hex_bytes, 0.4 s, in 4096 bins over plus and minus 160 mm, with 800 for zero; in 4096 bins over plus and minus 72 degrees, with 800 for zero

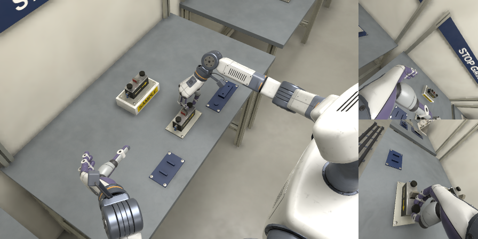R 41 1096 857, 1 100 0, -88 1 -47, 22, tips 15 27 124, 24 64 125, 6 63 125, -10 41 66, -22 39 59. L -191 732 413, 15 25 96, 92 -39 -4, 96, tips 15 12 123, 21 -106 124, 4 -106 125, -13 -107 122, -28 -104 102. Camera 1175, 0 82 58, 100 0 0

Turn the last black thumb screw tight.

7FA7F77FB7FC7FCCFFFC58329DC73F7E673C7B37EF7427928008007E180D7FE7E0800800801800800800000800800800800800800800800800800800800800800800
